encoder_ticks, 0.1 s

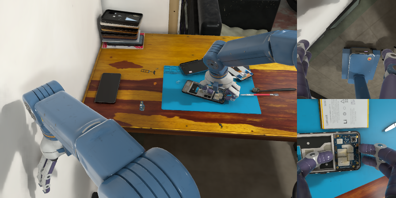R joints 126 8 72 -30 -51 166, 651 -365 771, 6 -32 -95, -90 -43 9, 44, tips 0 -31 130, 12 27 130, -12 33 131. L joints 133 0 61 0 -71 90, 659 225 885, 0 0 -100, 0 -100 0, 126, tips 0 75 145, 12 -74 147, -12 -74 147. Torso joints 540. Camera 220 331 1533, 54 -45 -71, -65 -76 -1
3485,2143,2871,1704,1471,3933,44,0,-31,130,12,27,130,-12,33,131,3559,2048,2737,2048,1236,3071,126,0,75,145,12,-74,147,-12,-74,147,540

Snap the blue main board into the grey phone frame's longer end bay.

3486,2143,2871,1703,1472,3933,43,0,-31,130,12,29,131,-12,30,131,3559,2048,2736,2048,1235,3071,126,0,75,145,12,-74,147,-12,-74,147,540
